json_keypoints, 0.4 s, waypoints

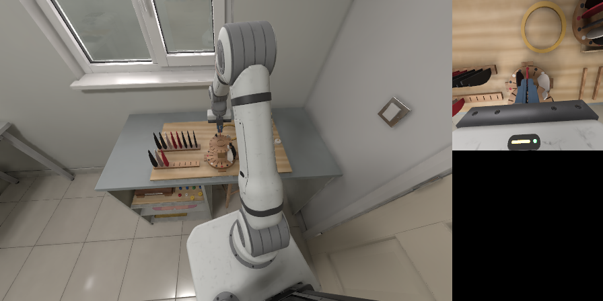R 579 -59 163, 5 -2 -100, -29 -96 0, 2. Base. Head -20 52. Camera -6 124 760, 58 -22 -78, -35 -94 0
{"arm": {"points": [572.8, -56.7, 282.4, 581.9, -48.1, 162.5, 575.6, -69.1, 162.6]}, "base": [0.0, 0.0, 0.000], "head": [-0.355, 0.902]}

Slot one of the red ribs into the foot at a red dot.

{"arm": {"points": [567.7, -54.7, 282.2, 579.0, -48.0, 162.5, 573.3, -67.1, 162.6]}}
